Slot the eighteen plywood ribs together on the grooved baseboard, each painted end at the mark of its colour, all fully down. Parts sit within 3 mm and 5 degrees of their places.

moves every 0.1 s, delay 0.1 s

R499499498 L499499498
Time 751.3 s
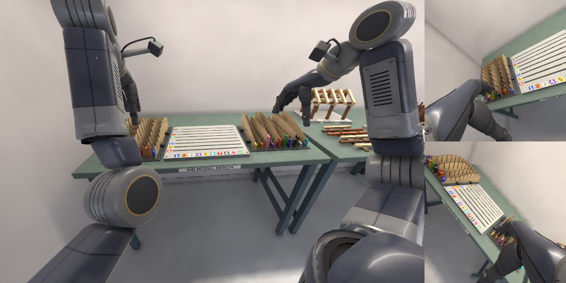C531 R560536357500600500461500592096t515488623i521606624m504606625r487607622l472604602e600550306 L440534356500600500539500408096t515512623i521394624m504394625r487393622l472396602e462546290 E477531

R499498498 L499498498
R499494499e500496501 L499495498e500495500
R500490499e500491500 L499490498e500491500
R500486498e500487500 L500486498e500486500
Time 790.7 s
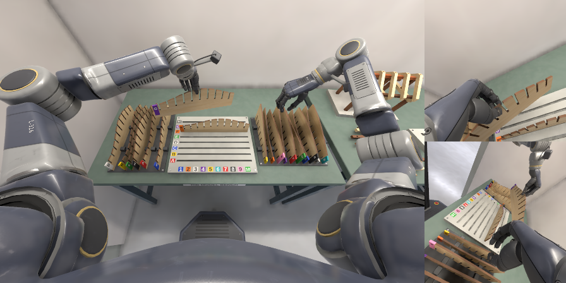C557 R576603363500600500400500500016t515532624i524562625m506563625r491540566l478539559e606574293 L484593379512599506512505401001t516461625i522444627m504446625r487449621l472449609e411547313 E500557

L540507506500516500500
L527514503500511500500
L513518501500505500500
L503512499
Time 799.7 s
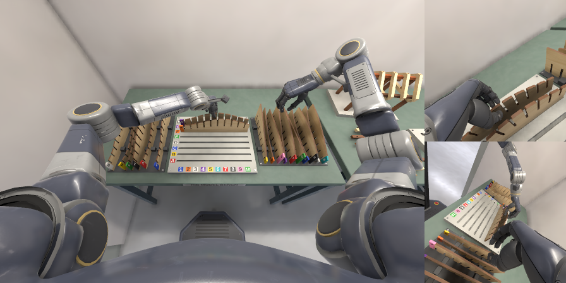C557 R576604363500600500400500500016t515532624i524562625m506563625r491540566l478539559e606574293 L502631382522598501488504401013t515467624i521438626m504439626r488440621l472439609e419571315 E500557

L499497499t500501500m500499500r500498500l500498500
L498488498l500498500
L494478498500498501500i500499500
L483474496499493501500t500501500
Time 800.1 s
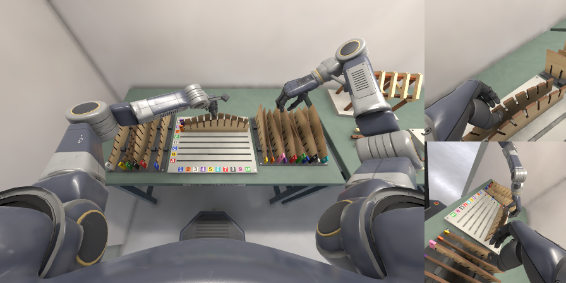C557 R576604363500600500400500500016t515532624i524562625m506563625r491540566l478539559e606574293 L501628381522598501488504401014t515468624i521439626m504438626r488438621l472436609e418570315 E500557

L473477493499487501500e485487496
L465486492499483501500e483490494
L462495491499482501500e483497492
L462499491499482501500e483499491
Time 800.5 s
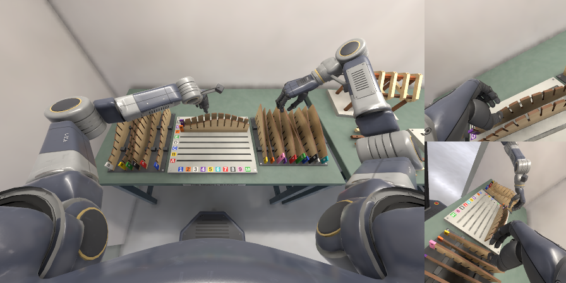C557 R576604363500600500400500500016t515532624i524562625m506563625r491540566l478539559e606574293 L489620379520598504509503400016t515469624i521438626m504438626r488437621l472435609e412565313 E500557

L463500491498481501500e484499491
L462500491498481501500e487500492
L463500491499481501500e486500491
L463499491499482501500e489501492
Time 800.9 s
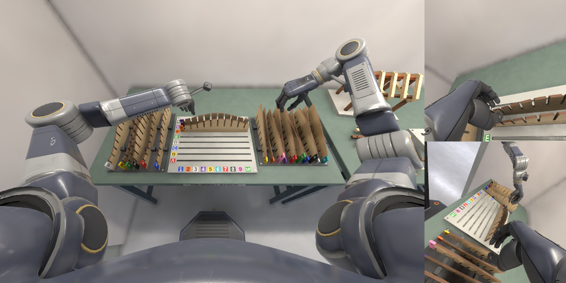C557 R576604363500600500400500500016t515532624i524562625m506563625r491540566l478539559e606574293 L473620376517598508536501407016t515469624i521438626m504438626r488437621l472435609e405565309 E500557

L462499492498482501500e489500492
L462499492498481501500e489499492
L463499491499481501500e490499492
L463500491499481501500e492500493
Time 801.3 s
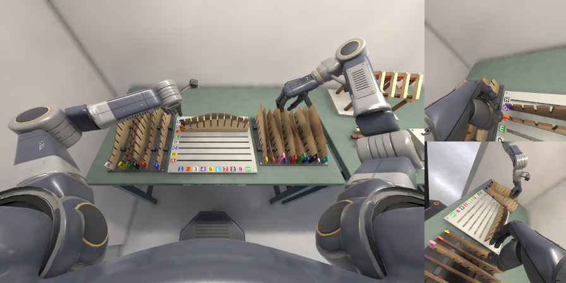C557 R576604363500600500400500500016t515532624i524562625m506563625r491540566l478539559e606574293 L456620373513599510561500421016t515469624i521438626m504438626r488437621l472435609e399565305 E500557

L462500492498481501500e491501492
L462499492498482501500e491500492
L463499491499482501500e492501492
L463500491499481501500e493501493
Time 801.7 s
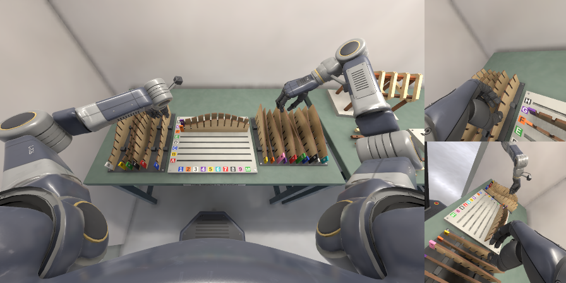C557 R576604363500600500400500500016t515532624i524562625m506563625r491540566l478539559e606574293 L440620370509599511581499441016t515469624i521438626m504438626r488437621l472435609e395565301 E500557

L463500492499481501500e494499494
L463499492498482502500
L462499492498482501500
L463500492499481501500
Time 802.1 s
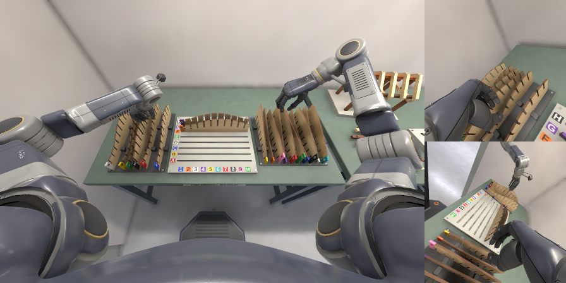C557 R576604363500600500400500500016t515532624i524562625m506563625r491540566l478539559e606574293 L423620366504599511594500466016t515469624i521438626m504438626r488437621l472435609e391565297 E500557

L464501492499482501500
L472508493499486501500e497502496
L481514495499490501500
L491510497
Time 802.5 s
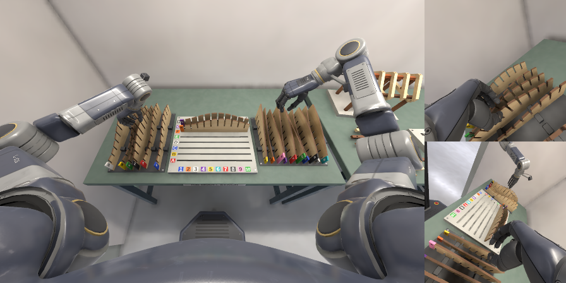C557 R576604363500600500400500500016t515532624i524562625m506563625r491540566l478539559e606574294 L410622364501599510599500489016t515469624i521438626m504438626r488437621l472435609e389566294 E500557

hold
hold
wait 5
L501500499
hold
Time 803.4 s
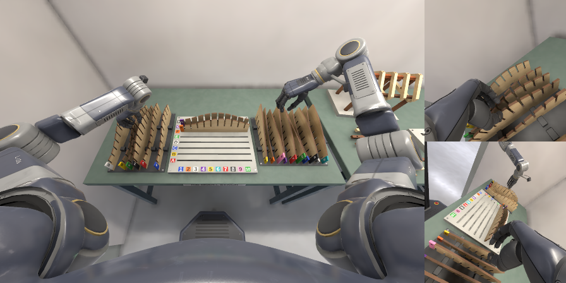C557 R576604363500600500400500500016t515532624i524562625m506563625r491540566l478539559e606574293 L408624363500600510600501492016t515469624i521438626m504438626r488437621l472435609e388567293 E500557

hold
hold
L501506499501499499500
L503513499
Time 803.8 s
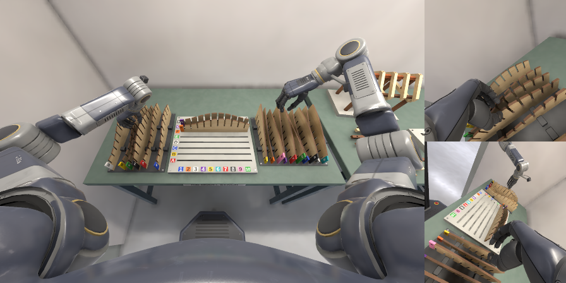C557 R576604363500600500400500500016t515532624i524562625m506563625r491540566l478539559e606574294 L409625363501599510600500492016t515469624i521438626m504438626r488437621l472435609e389568293 E500557

L502516499
L501514499
L500508499
hold
